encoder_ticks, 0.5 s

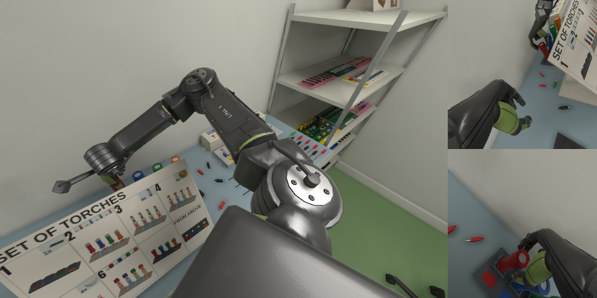R joints 99 34 -117 100 -126 62 -89, 557 -158 126, -1 -1 -100, 98 -18 -1, 43, tips 15 18 124, 24 76 126, 6 76 125, -10 39 65, -22 41 58. L joints 98 49 -98 84 114 -55 -31, 556 195 232, 0 0 -100, -50 87 0, 13, tips 15 -27 124, 15 -66 125, 7 -44 74, -10 -40 66, -21 -39 60. Torso joints 466. Base. Head -59 44. Camera 67 -70 619, 37 -62 -70, -86 -51 0
3175,2440,713,3185,611,2757,1037,43,15,18,124,24,76,126,6,76,125,-10,39,65,-22,41,58,3167,2603,930,3006,3340,1418,1697,13,15,-27,124,15,-66,125,7,-44,74,-10,-40,66,-21,-39,60,466,0,0,2048,1376,2549

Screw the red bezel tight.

3205,2511,658,3135,828,2423,446,43,15,17,124,24,75,126,6,75,125,-10,40,66,-21,39,60,3166,2602,930,3006,3340,1418,1697,12,16,-27,124,15,-66,125,7,-44,74,-10,-40,66,-21,-39,60,466,0,0,2048,1377,2549
